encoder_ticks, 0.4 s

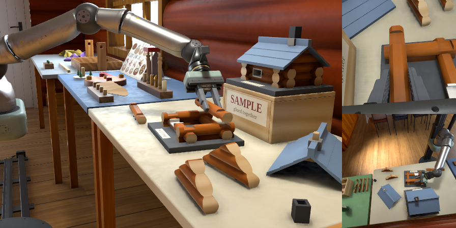R joints 25 61 -9 52 -47 57 -88, 631 -500 83, -10 -75 -65, -99 13 0, 29. Torso joints 387. Base. Camera 119 -1352 317, 39 88 -25, 91 -41 1
2328,2740,1945,2639,1518,2700,1047,29,387,0,0,2048

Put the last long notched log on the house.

2326,2755,1941,2640,1515,2688,1062,19,387,0,0,2048
